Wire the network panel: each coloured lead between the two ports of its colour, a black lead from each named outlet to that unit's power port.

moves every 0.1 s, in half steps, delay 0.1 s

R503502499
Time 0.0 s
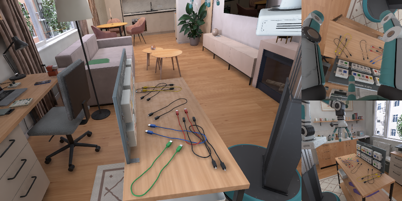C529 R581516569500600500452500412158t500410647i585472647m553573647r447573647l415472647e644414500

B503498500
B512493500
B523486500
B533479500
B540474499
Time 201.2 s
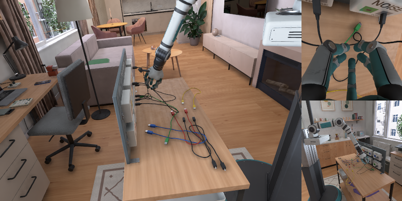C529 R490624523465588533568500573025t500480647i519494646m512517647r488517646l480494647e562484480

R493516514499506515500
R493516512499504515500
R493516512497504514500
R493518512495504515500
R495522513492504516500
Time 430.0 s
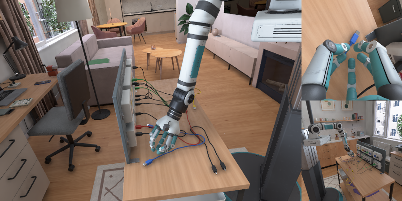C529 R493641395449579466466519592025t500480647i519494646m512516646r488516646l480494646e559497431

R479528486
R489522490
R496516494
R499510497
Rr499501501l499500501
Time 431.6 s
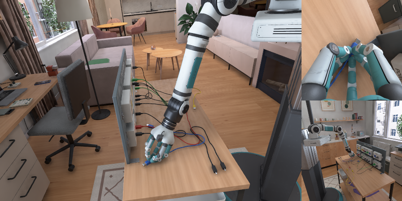C529 R488648391449579466468519593010t500488645i512496645m507510645r492512645l487495646e560507430

R502492501i499500499
R502490501
R504486501
R504482501
R504476501
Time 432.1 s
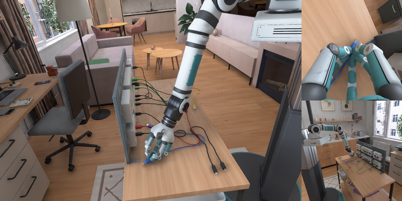C529 R488645391449579466468519593010t500488645i512496645m507510645r492512645l487495646e560505430

R504470499
R506470500
R504482499
R502494501
R502500501
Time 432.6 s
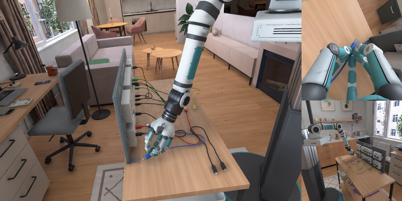C529 R488639391448579466468519593010t500488645i512496645m507510645r492512645l487495646e560498429

hold
R505500498
R511498481500490500500
R519496460500478500500
R528492446500470500500
R536486443500466500500
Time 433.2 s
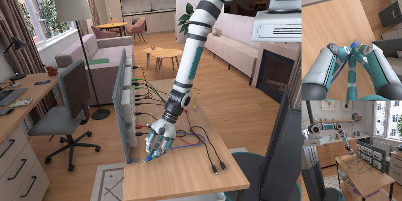C529 R490638386451579462461519590010t500488645i512496645m507510645r492512645l487495646e560498428

R542480443500464500500
R545478446500462500500
R547476453500460500500
R551474459500462500500
R552472463500462500500
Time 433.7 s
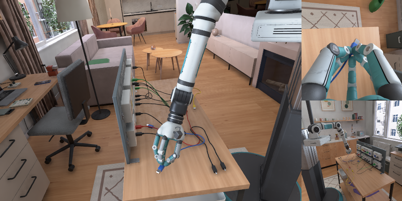C529 R501633370467579448433519571010t500488645i512496645m507510645r492512645l487495646e563493424

R553472466498462499500
R555470473498462499500
R555468477500460500500
R556468480500460500500
R557470484500462500500
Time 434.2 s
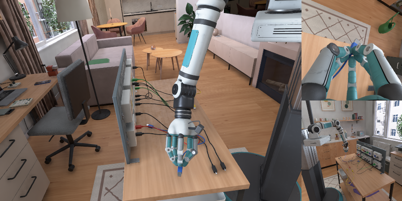C529 R516625361487579440412519543010t500488645i512496645m507510645r492512645l487495646e565486422

R555470490500462500500
R556468493501462498500
R556468497499462497500
R555470501498462499500
R554470505500462500500
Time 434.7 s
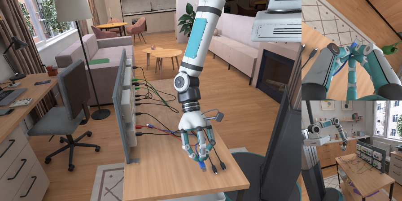C529 R531616358510579439402519509010t500488645i512496645m507510645r492512645l487495646e567478421

R553470506500462500500
R552470510500462500500
R552472515500462500500
R551472518501462498500
R550472520501462498500
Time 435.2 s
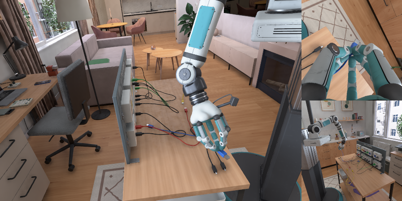C529 R546608361530579446405518474010t500488645i512496645m507510645r492512645l487495646e570470421

R547474523500462500500
R546476525500460500500
R547476530500462500500
R545476533500462500500
R543478535501462498500
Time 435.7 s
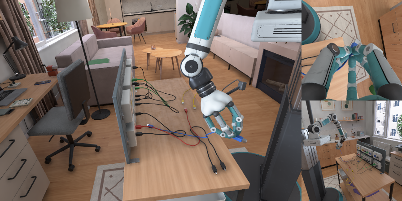C529 R559600368547579461421518442010t500488645i512496645m507510645r492512645l487495646e573464421

R539480538501462498500
R538480542500462500500
R537480543500462500500
R535484545500462500500
R533486548500460500500
